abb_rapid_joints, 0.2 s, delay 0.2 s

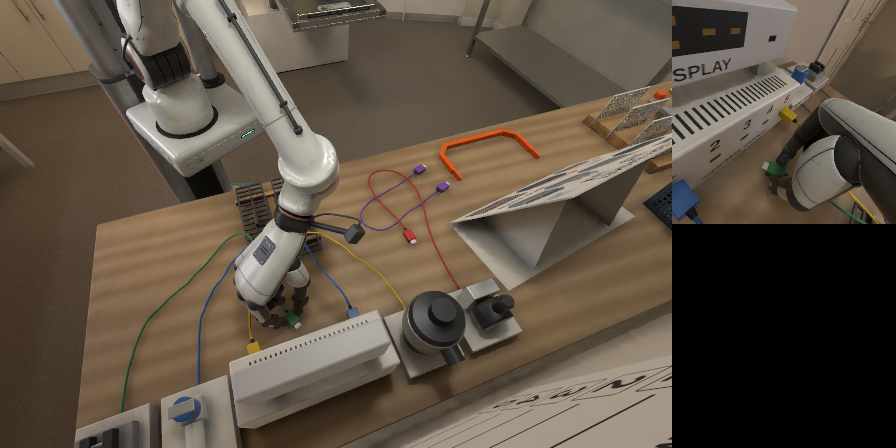R joints 2 33 99 -68 60 117, 683 -164 21, 24 -2 -97, -12 -99 0, 3, tips 21 48 176, 23 83 178, 9 62 100, -14 57 89, -30 57 80. Torso joints 506. Base. Camera 878 -240 604, -39 41 -82, 72 69 0
MoveAbsJ [2.4,32.5,99.0,-67.6,60.1,117.4], vmax, fine, tool0;
g_MoveTo 3.0;
Set_thumb [21.4,48.1,175.8];
Set_index [22.7,83.0,177.8];
Set_middle [9.1,61.8,100.0];
Set_ring [-13.9,57.2,89.1];
Set_little [-29.9,56.7,80.1];
Set_torso [506.1];
Set_base [0.0,0.0,0.0];

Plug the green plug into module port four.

MoveAbsJ [2.0,33.9,92.9,-66.3,70.4,115.7], vmax, fine, tool0;
g_MoveTo 0.0;
Set_thumb [22.4,58.0,173.9];
Set_index [24.3,72.0,174.5];
Set_middle [9.1,61.9,93.2];
Set_ring [-13.8,58.2,82.4];
Set_little [-29.8,58.2,74.8];
